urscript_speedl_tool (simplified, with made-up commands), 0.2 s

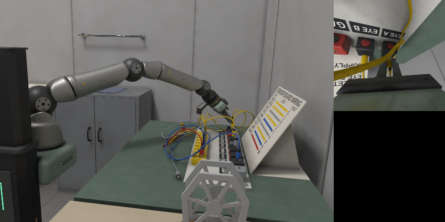R 324 335 1409, 67 73 14, -19 -1 98, 14. Base. Camera 413, 1 21 98, 100 -3 0

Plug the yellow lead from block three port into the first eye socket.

speedl(in_tool([0.050, -0.004, 0.042, -0.01, 0.05, 0.01]), a=5)
rq_move(254)
set_base([0.000, 0.000, 0.00])
